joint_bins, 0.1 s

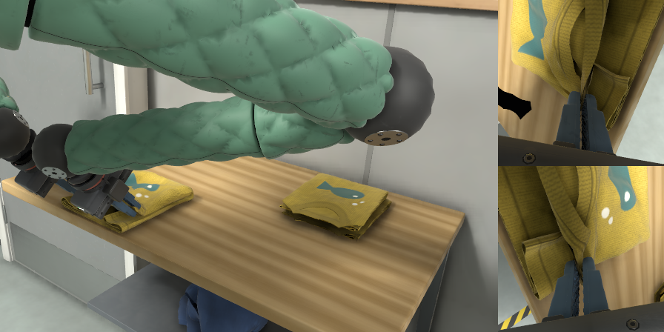R joints 72 30 -117 131 14 -91 24, 542 -24 856, 66 0 -75, 75 1 66, 7. L joints 78 40 -126 136 9 -86 26, 529 124 858, 67 1 -74, -74 0 -67, 4. Torso joints 782. Base. Camera -13 -658 1283, 78 51 -37, 56 -82 5

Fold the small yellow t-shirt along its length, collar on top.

129 128 129 128 130 129 127 14 129 128 129 128 130 129 127 13 128 128 128 128
